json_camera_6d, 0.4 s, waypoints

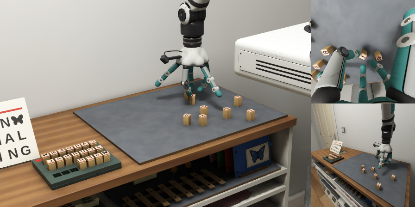R 123 -46 1580, 4 93 36, 53 -33 78, 34, tips 0 -25 147, 113 -37 129, 15 20 146, -15 20 147, -111 -36 131. Base. Camera 1444, -4 -93 -36
{"arm": {"position": [0.123, -0.046, 1.580], "rotation": [-0.849, -0.160, 0.503, 0.527, -0.328, 0.784], "gripper": 0.034, "thumb": [0.000, -0.025, 0.147], "index": [0.113, -0.037, 0.129], "middle": [0.015, 0.020, 0.146], "ring": [-0.015, 0.020, 0.147], "little": [-0.111, -0.036, 0.131]}, "base": [0.000, 0.000, 0.000]}

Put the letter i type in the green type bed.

{"arm": {"position": [0.123, -0.029, 1.586], "rotation": [-0.852, -0.153, 0.501, 0.522, -0.330, 0.786], "gripper": 0.021, "thumb": [0.000, -0.017, 0.147], "index": [0.114, -0.037, 0.129], "middle": [0.010, 0.015, 0.147], "ring": [-0.010, 0.014, 0.147], "little": [-0.112, -0.037, 0.129]}, "base": [0.000, 0.000, 0.000]}
